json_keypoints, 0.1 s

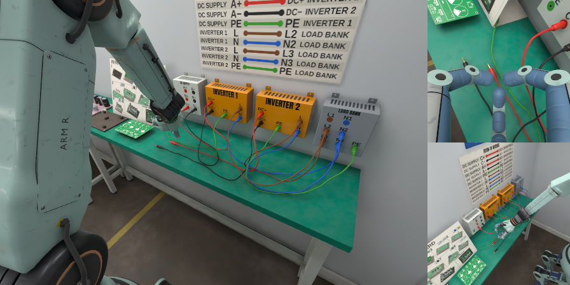R 468 269 118, 47 57 -68, 65 -74 -17, 16, tips 0 -16 133, 13 8 132, -14 8 133. Camera -2 -275 519, 66 47 -58, 55 -84 -6
{"arm": {"points": [412.2, 200.4, 199.0, 456.4, 282.2, 121.1, 479.8, 256.0, 114.9], "thumb": [0.0, -16.1, 132.7], "index": [13.3, 7.6, 132.1], "middle": [-13.8, 8.4, 132.6]}}

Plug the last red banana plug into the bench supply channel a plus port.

{"arm": {"points": [405.8, 196.2, 185.5, 435.2, 280.0, 102.8, 464.9, 260.1, 101.0], "thumb": [0.0, -16.5, 132.9], "index": [13.2, 7.5, 131.9], "middle": [-13.9, 8.4, 132.5]}}
